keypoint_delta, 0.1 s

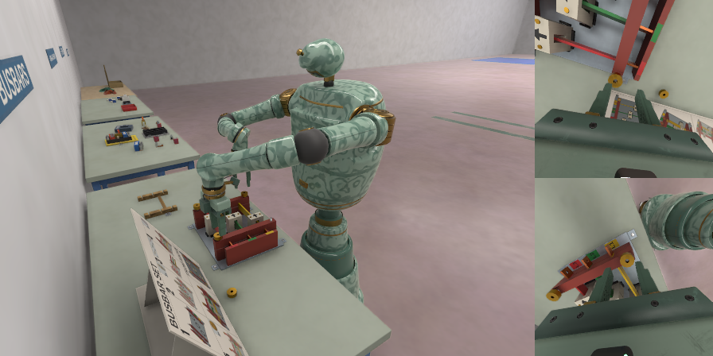R -115 539 1073, 0 100 0, 96 0 28, 40. L -167 541 772, 0 100 0, 59 0 -81, 42. Base. Camera 1532, -1 43 90, 100 2 0

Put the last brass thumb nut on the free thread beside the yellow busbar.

R473481483497500489502500510 L516498454509500496492500503 B500500500
